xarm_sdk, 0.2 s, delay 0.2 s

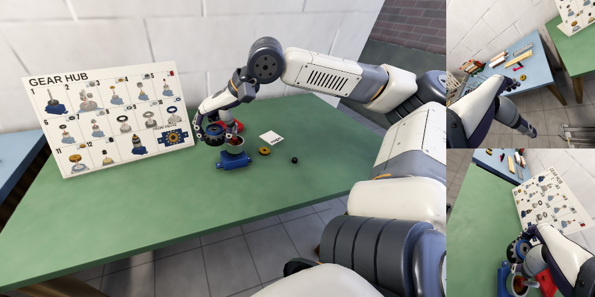R 453 -260 997, 0 0 -100, 77 64 0, 50, tips 15 14 124, 25 78 125, 7 79 125, -10 42 56, -22 41 51. L 376 499 1090, 0 0 -100, -100 0 0, 96, tips 15 12 123, 21 -106 124, 4 -106 125, -13 -107 122, -28 -104 102. Base. Head -36 41. Camera 119 -49 1293, 62 -44 -65, -58 -81 0
right.set_servo_cartesian([452.7, -259.6, 996.8, 179.9, -0.1, 129.7])
right.set_gripper_position(442)
right.move_thumb(14.9, 13.8, 124.4)
right.move_index(24.9, 78.1, 125.2)
right.move_middle(6.6, 79.4, 125.0)
right.move_ring(-9.7, 42.4, 56.3)
right.move_little(-21.9, 41.4, 51.2)
left.set_servo_cartesian([375.9, 499.3, 1089.6, -180.0, 0.0, -90.1])
left.set_gripper_position(850)
left.move_thumb(15.0, 12.0, 123.1)
left.move_index(21.1, -105.7, 124.2)
left.move_middle(4.0, -106.2, 125.3)
left.move_ring(-12.6, -106.9, 121.5)
left.move_little(-28.2, -104.4, 102.2)
base.move(0.0, 0.0, 0.0)
head.move(-35.5, 40.7)

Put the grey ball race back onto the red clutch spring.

right.set_servo_cartesian([454.9, -323.1, 1048.4, 180.0, 0.0, 129.7])
right.set_gripper_position(312)
right.move_thumb(17.1, 43.4, 117.5)
right.move_index(22.9, 62.5, 122.3)
right.move_middle(6.3, 64.6, 121.1)
right.move_ring(-9.8, 41.8, 56.5)
right.move_little(-21.6, 41.5, 51.1)
left.set_servo_cartesian([375.6, 499.4, 1089.6, -180.0, 0.0, -90.1])
